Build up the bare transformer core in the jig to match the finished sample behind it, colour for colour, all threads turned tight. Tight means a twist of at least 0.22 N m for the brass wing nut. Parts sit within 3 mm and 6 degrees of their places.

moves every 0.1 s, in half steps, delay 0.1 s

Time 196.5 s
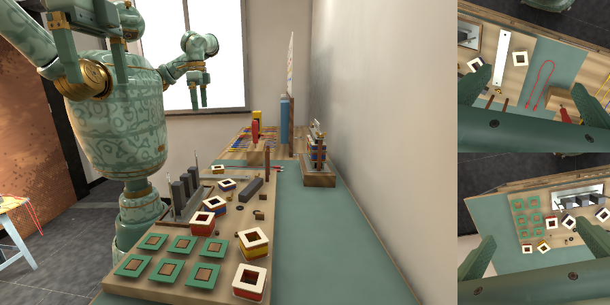C517 R443496352500600500517501598110e373434367 L473521459500600500518500598110e483455530

hold
B500498500
B499493499
R498500499 B498486497
B498478496
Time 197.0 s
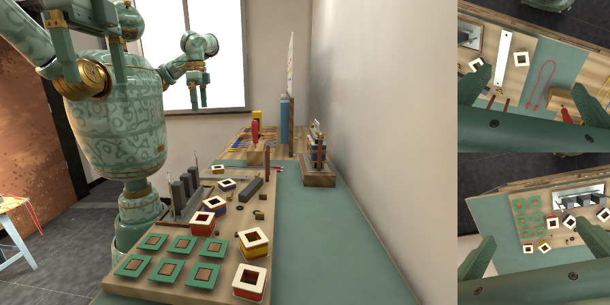C517 R443496350500600499518501598110e372434366 L473521458500600500518500598110e482455529

B498471495
B497466494
B496462493
L497498501 B496459493
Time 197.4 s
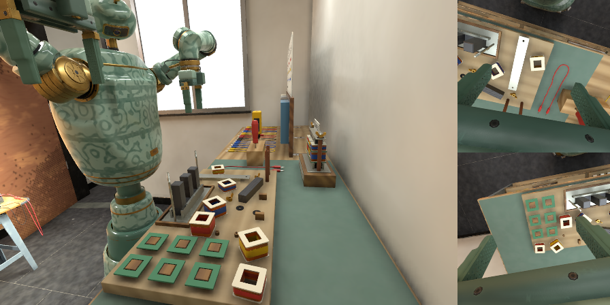C517 R437496336500600500519501598110e367434355 L469521443500600500519500598110e480456516

B495456492
B495454492
B496454492
B496457492
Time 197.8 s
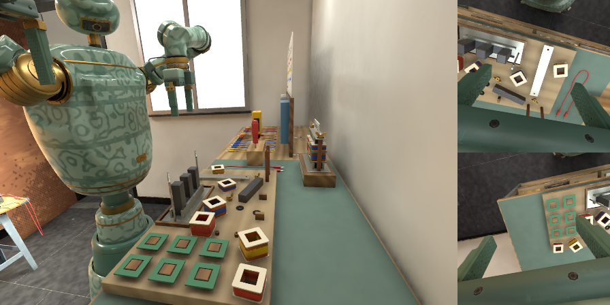C517 R428496316500600500521500598110e359434337 L463521422500600500522500598110e475455496

B496459493
B496463494
B497468494
B498474495
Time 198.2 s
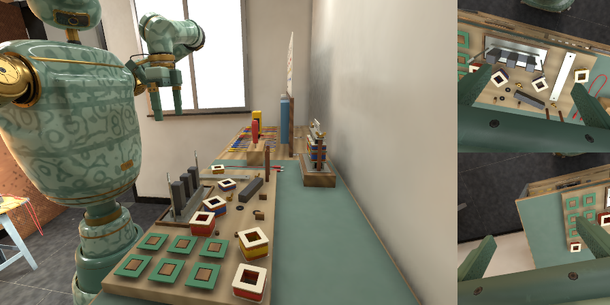C517 R420496299500600500523500597110e351434321 L457521404500600500524500597110e471455477

B498480497
B498487498
hold
hold
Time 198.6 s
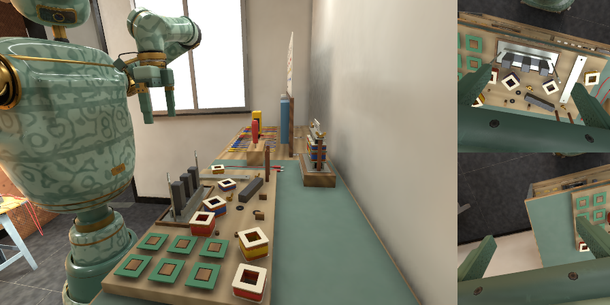C517 R416497291500600500524500597110e347434312 L454521396500600501525500597110e468455467

hold
hold
hold
hold
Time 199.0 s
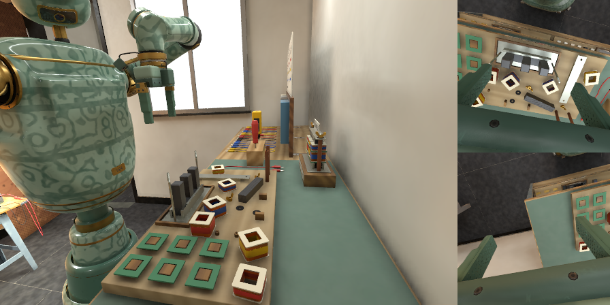C517 R416496292500600500524500597110e347434312 L454521397500600500525500597110e468455467

hold
hold
R512504515500486500496e504514483 L511500524500514500496
R525512528500470500488e511532462 L525498550500530500487
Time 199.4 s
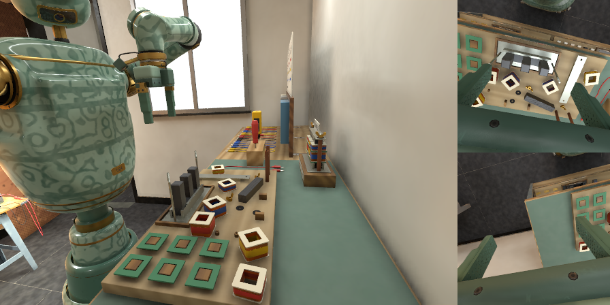C517 R417497293500600500520500598106e347435311 L455521398500600500529500596108e469456469

R543520545500452500500e527548444 L540498581500548500500
R557524559500438500491e545544446 L552500603500562500492
R563528568500430500500 L556500615500570500500
R565530569501428498491 L557500618501572498491
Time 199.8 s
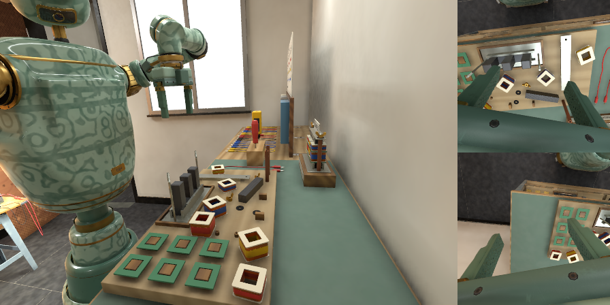C517 R427501302499600499484500599089e353442302 L464521416500600499561501579089e472462485

R564530570501426498500 L557500618501572498500
R565530569501426498491 L558500616503572499491
R565530569501426498500 L558500616503572499500
R565530569501426498492 L558500616503572499492
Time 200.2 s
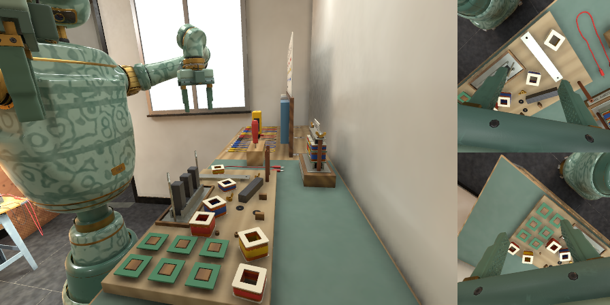C517 R441508317499600499434500576071e370444298 L476521441500600499593500536071e469473510

R563528568501428498500 L556498615501570498500e457550580
R558526562501434498497 L552498608501566498497
R545520548501450498500 L541500584503550499500
R529514529501468498500 L527500554503532499500
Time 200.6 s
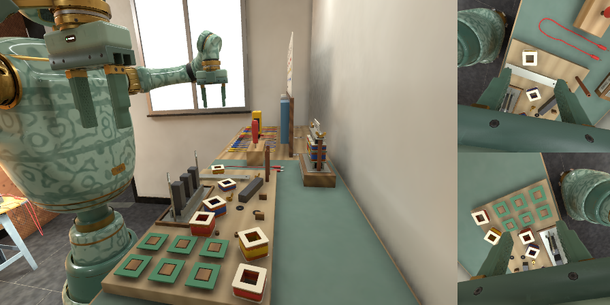C517 R455514332499600499405499531060e392444302 L489521466500600499599500484060e459484530

R513508513502484497500 L512498525501518498500
L503498507501506498500
R500498500
R500498500500500500500
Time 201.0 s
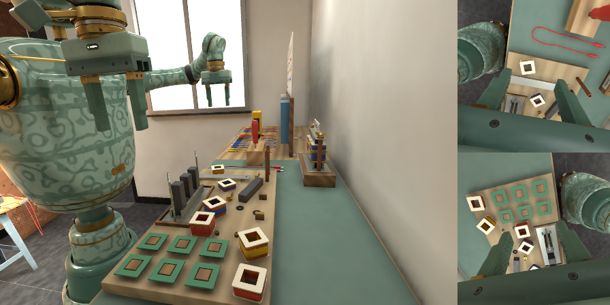C517 R457515334500600500403500524060e394445302 L490521470500600500597500476060e457485531

hold
hold
R500498500 L497496501
R500496500e498510499 Le503504499
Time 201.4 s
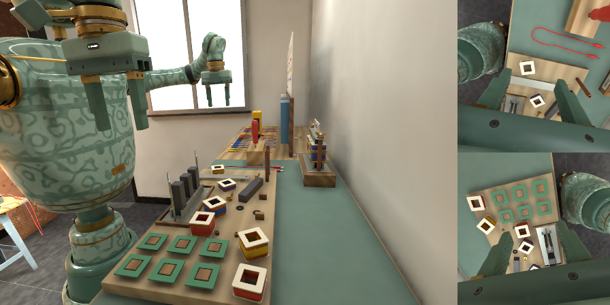C517 R457515334500600500403500524060e394445302 L491521470500600500597500476060e457485531

Re496518499 Le504508498
Re494522501 Le506512499
Re494520501 Le507512497
R497498501e495522504 Le507514497
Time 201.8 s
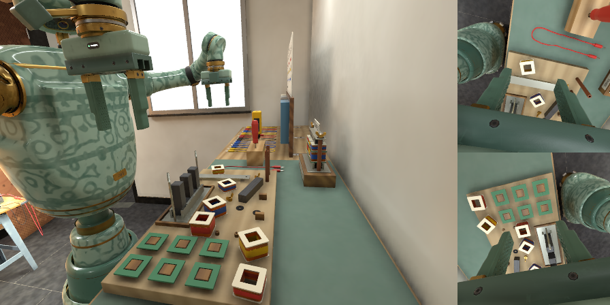C517 R458515334500600500403500524060e393448302 L491521470500600500597500476060e458487531

Re495524504 Le507514497
Re495526504 Le507516497
R500500500e498522503 Le507514497
Re499520504 L498500499e505512496
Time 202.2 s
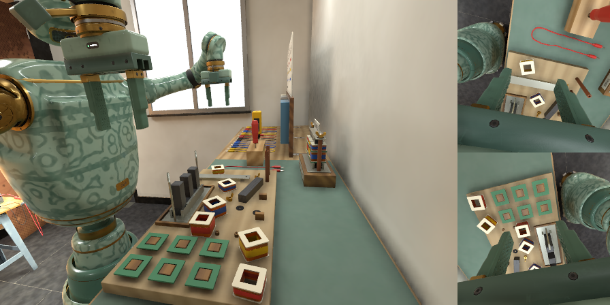C517 R457515334500600500403500524060e392453303 L491521470500600500597500476060e460490530

Re499514504 Le504508498
R500502500 L499502502
hold
hold
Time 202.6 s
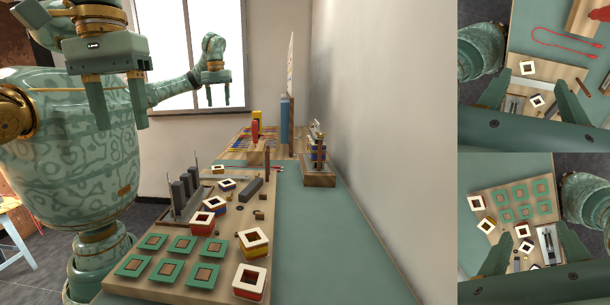C517 R458515334500600500403500524060e392456303 L491521470500600500597500476060e460492530

R497500501
hold
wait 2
R498500496
R497498491500502500500
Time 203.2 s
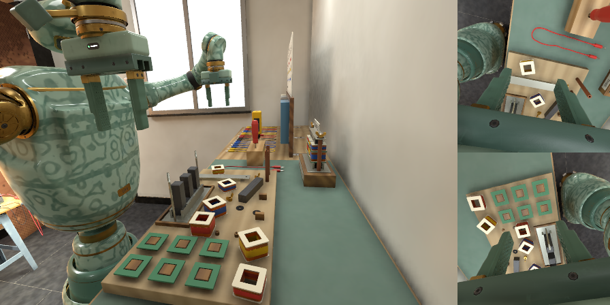C517 R457515334500600500403500524060e392456303 L491521470500600500597500476060e460492530

R495494482499506497500
R490492472499510497500
R485490464501514496500e467502493
R482488457501516496500e459502493
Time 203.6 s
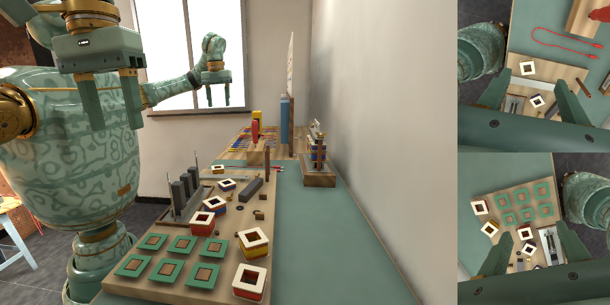C517 R456514330501600500404501528060e389457302 L491521470500600500597500476060e460492530

R477488451502518494500e453506491
R473490446502520494500e447512487
R469492441504522493500e443518484
R464496441507522493500e440522482
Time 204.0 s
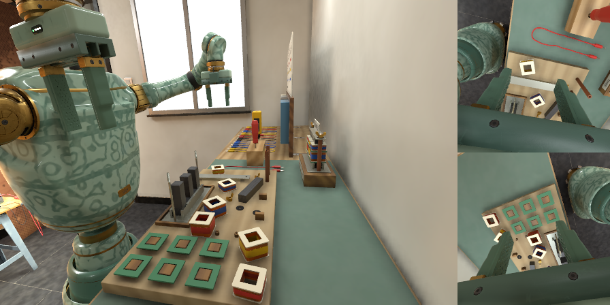C517 R451512318507600501410506542060e375460298 L491521470500600500597500476060e460492530

R462502442507522493500e438530481
R460508445509524494500e441538481
R461516450513522494500e444546480
R464522457516520494500e447552479
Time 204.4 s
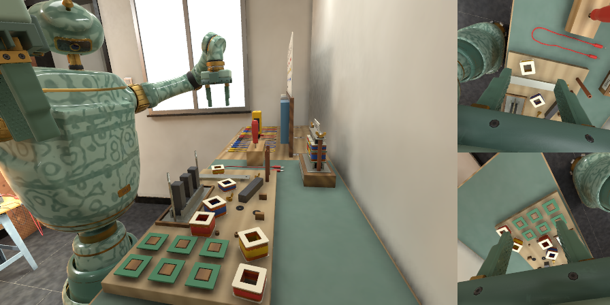C517 R443513307512599506418507556060e365466295 L491521470500600500597500476060e460492530

R467530466518518495500e454560479
R474538478518514495500
R482544491519508496500e475572479
R493546503521504497500e490574479
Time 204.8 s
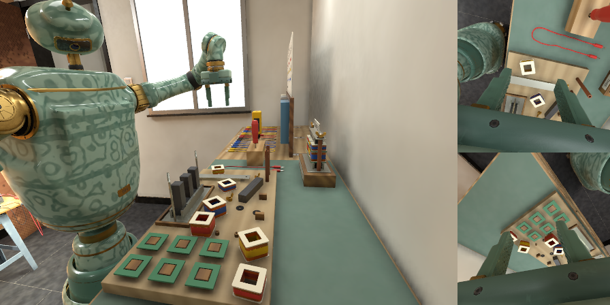C517 R436519299519597517426503567060e355479290 L491521470500600500597500476060e460492530

R503546514521500497500e501574479
R512544525518496498500e513574480
R521540538517490499500e529566481
R529536547514486500500e544560481
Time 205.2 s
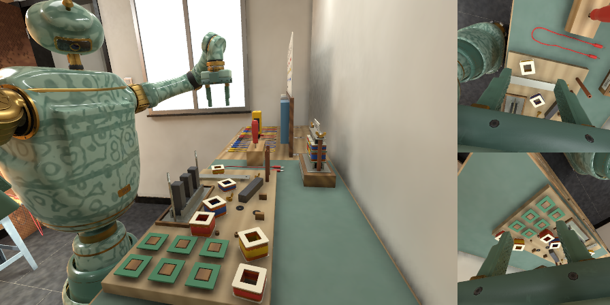C517 R437529302522592532426494567060e354495286 L491521470500600500597500476060e460492530

R533530552510482499500
R534522558506480502500e561540487
R534516561502478501500e566532490
R534510561497478501500e568516494
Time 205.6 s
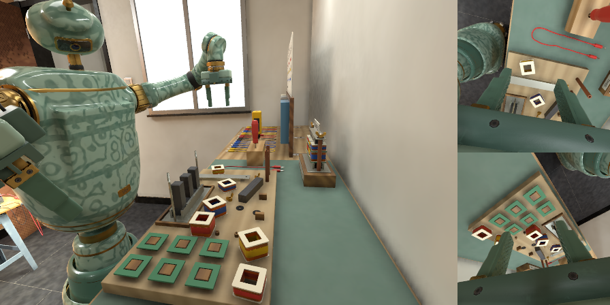C517 R444536313517589542418489556060e365507283 L491521470500600500597500476060e460492530

R530506556492478502500e564496497
R528500552489478502500e562482500
R524496547486478503500e560474503
R519496541483480501500e559470508
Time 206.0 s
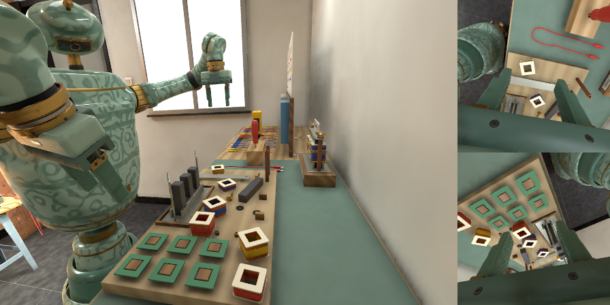C517 R451538326508591540410490542060e380507282 L491521470500600500597500476060e460492530

R514494533480484501500e551466509
R512492525480486501500e543460511
R511492517478488500500e536456511
R507492512478490500500e532458514 Le498500499
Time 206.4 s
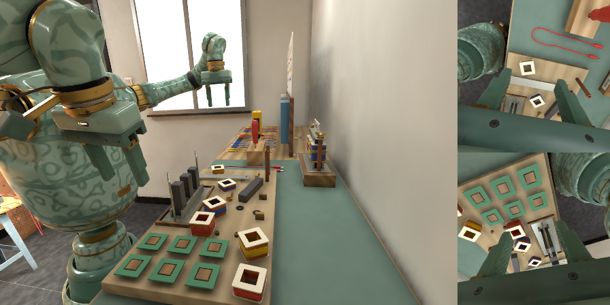C517 R456536333502597525405494530060e394497285 L491521470500600500597500476060e460492530

R506490506478492500500e526460515
R504490501480494501500e519458515
R504490498483496501500e516466513
R502490497486496500500e513468513
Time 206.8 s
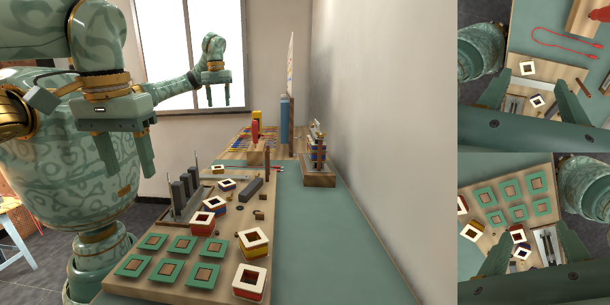C517 R457535334500599511403497526060e398490287 L491521470500600500597500476060e460492530

R501492496487498498500e507470512
R501494496488498500500
hold
R500498500497500501500
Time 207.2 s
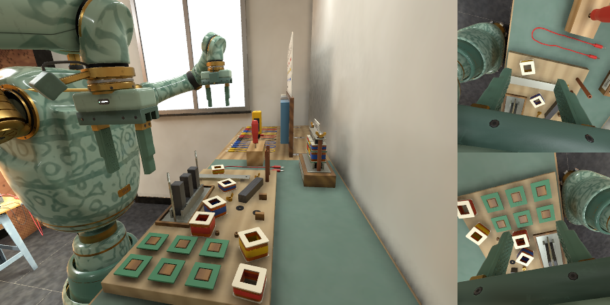C517 R457533334500600501403500523060e400484290 L491521470500600500597500476060e460492530

hold
hold
R494518498 L498500499500488500500
R489540498 L498500499500476500500e494486501
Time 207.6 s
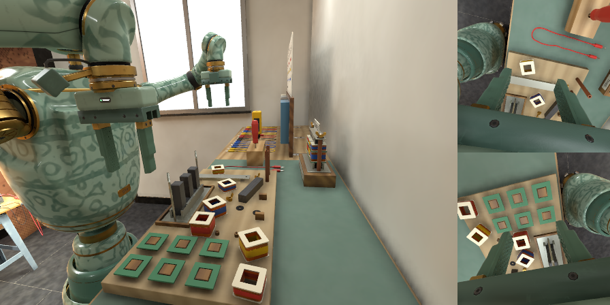C517 R457533333500600500403500524060e400484290 L491521470500600500597500476060e460492530

R483568496 L498498499500464500500
R481588497501500498497 L499498502500458500500
R479600496 L499500502500464500500
R479602496 L500500500500474500500
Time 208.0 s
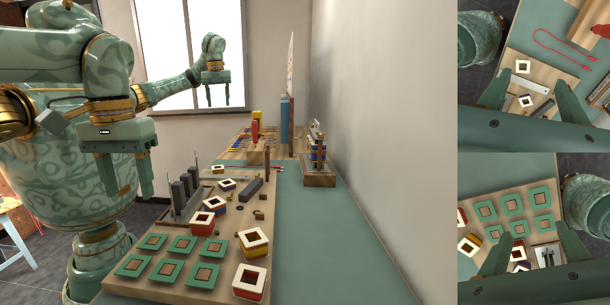C517 R454547333500600500403500524058e398491287 L491521470500600500600500501060e459489530

R478600497
R481590497 L498498499500496500500
R487566498
R493542500
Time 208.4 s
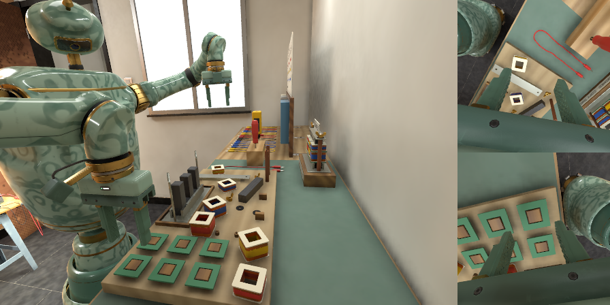C517 R450571332500600500403500524057e396503285 L491521470500600500599500513060e459488530

R497518501
hold
hold
hold
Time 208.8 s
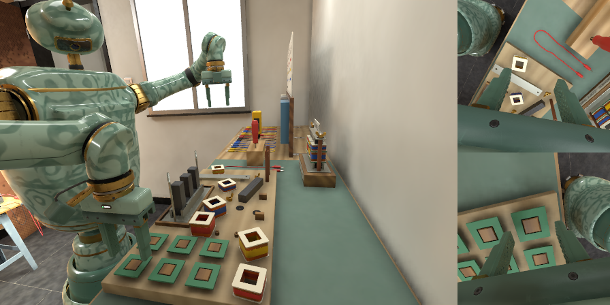C517 R449575332500600500403500524057e396504285 L491521470500600500599500513060e459488530

R500500500
R501508498
R502522497e506502502
R501528496
R501522498
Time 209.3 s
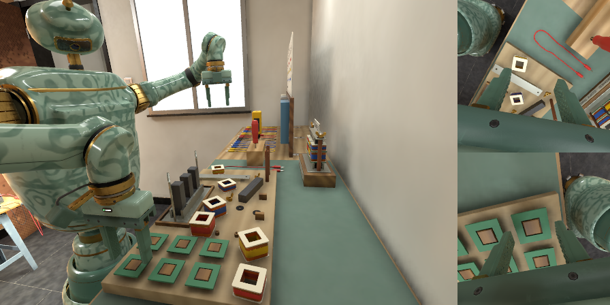C517 R449577332500600500403500524057e397505285 L491521470500600500599500513060e459488530

R500514500
hold
hold
R498498499500500500490
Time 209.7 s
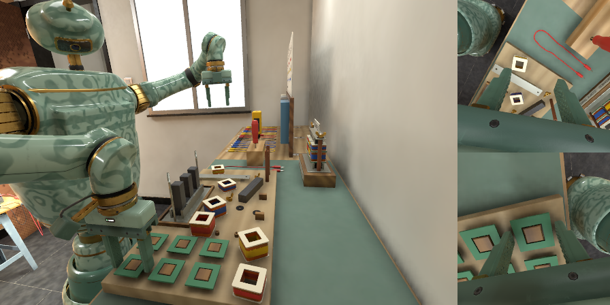C517 R450580331500600500403500524057e397506285 L491521470500600500599500513060e459488530

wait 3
R500500500500500500497
hold
R499500502500500500497
hold
hold
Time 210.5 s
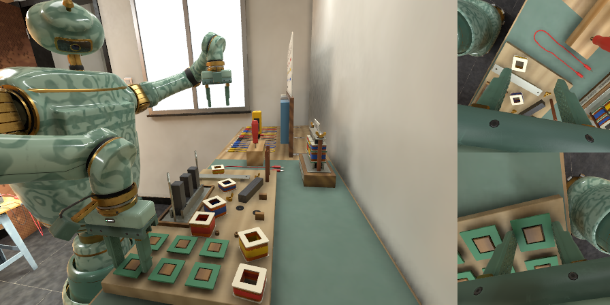C517 R450580331500600500403500524049e397506285 L491521470500600500599500513060e459488530

R500482500
R499462502
R501434510
R505410522
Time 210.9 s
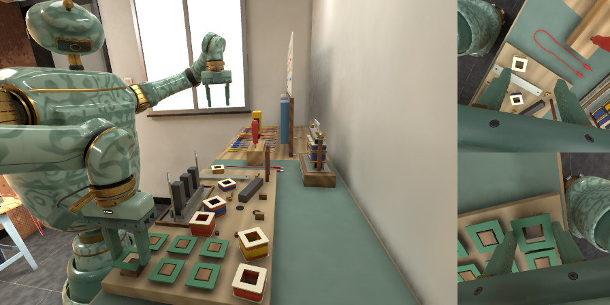C517 R450575332500600500403500524049e396505285 L491521469500600500599500513060e459488530

R512400544
R518404567
R524416587
R527430601
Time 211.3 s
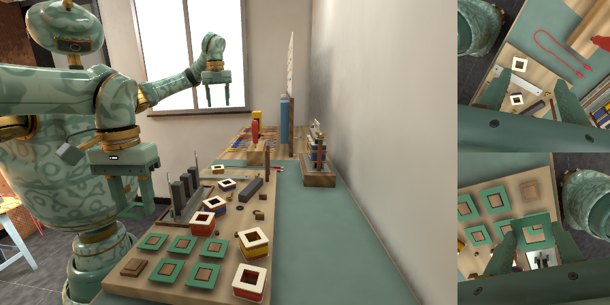C517 R454552345501600500403501524049e407491291 L491521470500600500599500513060e459488530

R528446611e587434571
R531460618
R533478622
R534496620
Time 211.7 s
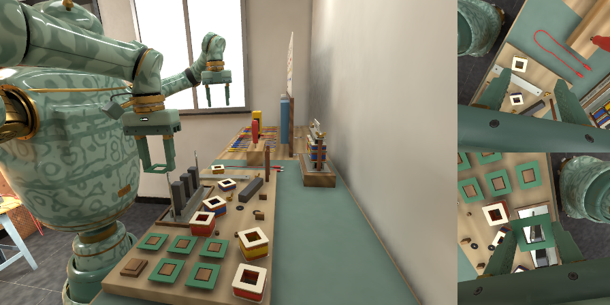C517 R460544367500600500403500524049e421481303 L491521470500600500599500513060e459488530

R529526610502500501500
R524548592
R513554556
R506548523
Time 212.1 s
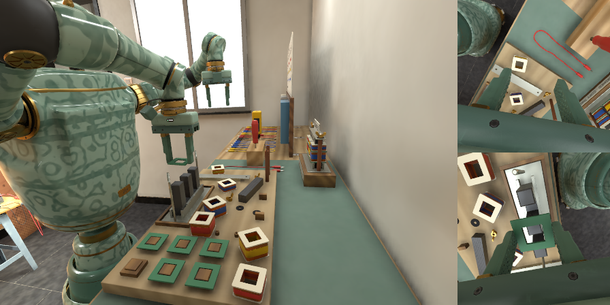C517 R466552389499600499403499524049e439482324 L491521470500600500599500513060e459488530

R501528506
hold
hold
hold
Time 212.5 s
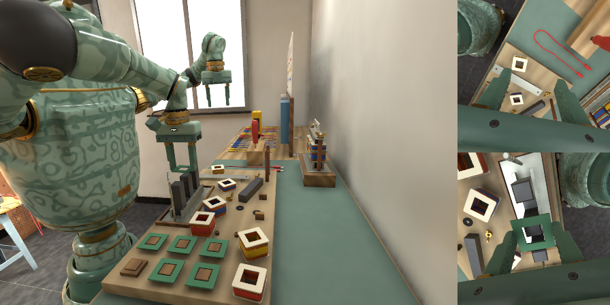C517 R466555390500600500403500524049e441484324 L491521470500600500599500513060e459488530

R502508501
R503518502
R502520501
R500520500
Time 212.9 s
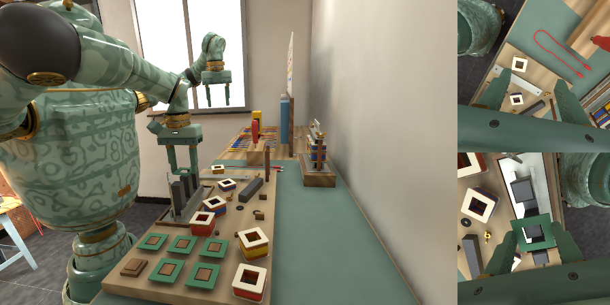C517 R467558390500600500403500524049e441486324 L491521470500600500599500513060e459488530

R500522500
R500528500
R500538500
R498548499
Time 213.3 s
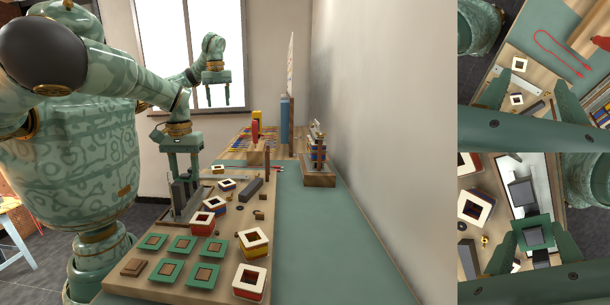C517 R467564390500600500403500524049e442489325 L491521470500600500599500513060e459488530

R498548499
R499544502
R500534500
R500520500
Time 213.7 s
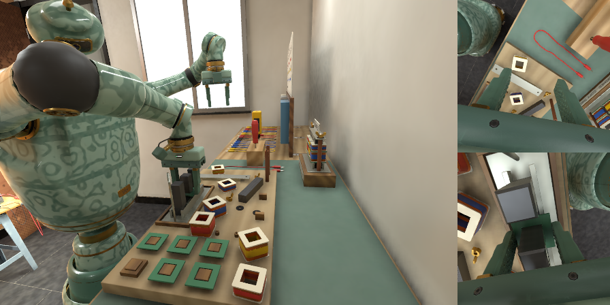C517 R467574390500600500403500524049e444496325 L491521470500600500599500513060e459488530

hold
hold
hold
R497500501500500500511
hold
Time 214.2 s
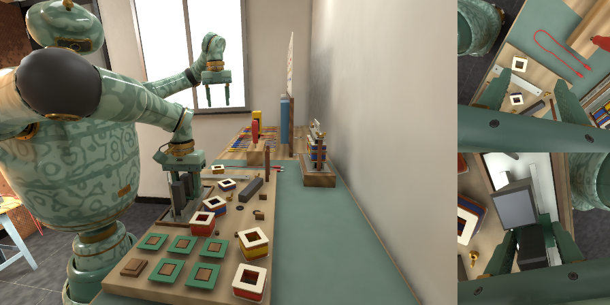C517 R467575390500600500403500524049e445497325 L491521470500600500599500513060e459488530

hold
hold
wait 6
R498474499
R497444493
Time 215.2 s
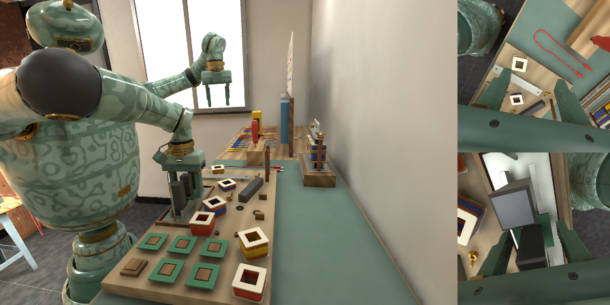C517 R467575390500600500403500524060e445498325 L491521470500600500599500513060e459488530

R492420476
R484410451498500499497
R474432419500498500497
R467470393
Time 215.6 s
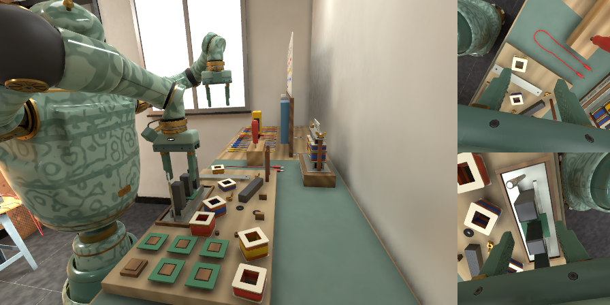C517 R464557380501600500403501523057e435486315 L491521470500600500599500513060e459488530

R465508382
R464536383
R466558394
R471568412
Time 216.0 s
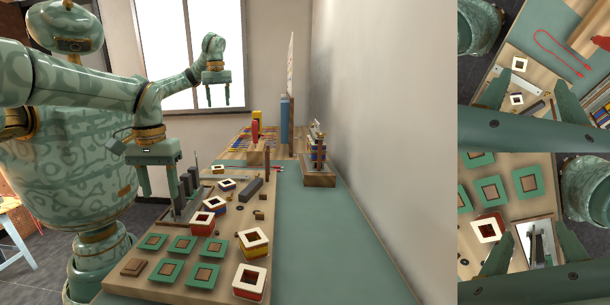C517 R457561358501600501403500523057e421490300 L491521469500600500599500513060e459488530

R482562443
R491550473
R495528492
R498508499
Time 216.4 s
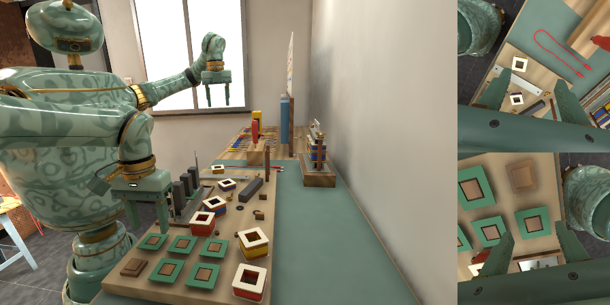C517 R454574348500600500403500523057e412500292 L491521470500600500599500513060e459488530

hold
hold
R500518500
R500534500
R500532500500502500500
